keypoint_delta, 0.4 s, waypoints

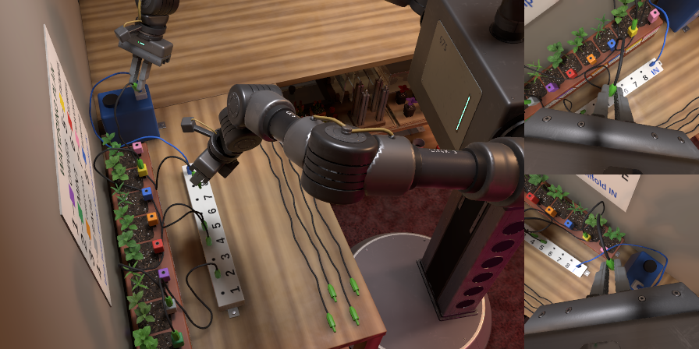R -305 910 975, -33 89 -32, -88 -17 44, 11. L -149 968 738, -48 87 10, 49 16 86, 11. Camera 1196, -1 79 61, 100 1 0

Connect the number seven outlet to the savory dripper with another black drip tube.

R503598486445438444469448443 L510634557427438518446448532
